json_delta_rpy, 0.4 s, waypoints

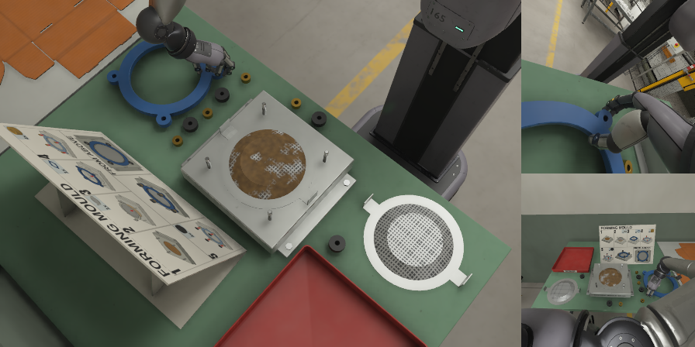R 372 -376 29, 2 -4 -100, -71 70 -5, 41, tips 13 12 105, 21 66 105, 6 66 105, -8 36 47. Base. Camera 768 176 991, -27 -29 -92, -68 74 -3

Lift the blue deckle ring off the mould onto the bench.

{"arm": {"position": {"x": 0.0, "y": -1.7, "z": -13.8}, "rotation": {"roll": -0.6, "pitch": -0.7, "yaw": 0.0}, "grip": 0.32, "thumb": {"thumb_x": 3.6, "thumb_y": 41.7, "thumb_z": -16.5}, "index": {"index_x": -2.9, "index_y": -22.0, "index_z": -5.3}, "middle": {"middle_x": -1.2, "middle_y": -20.9, "middle_z": -7.0}, "ring": {"ring_x": 0.0, "ring_y": 0.1, "ring_z": 0.0}}, "base": {"forward": -0.1, "left": 0.2, "turn_left": 0.0}}
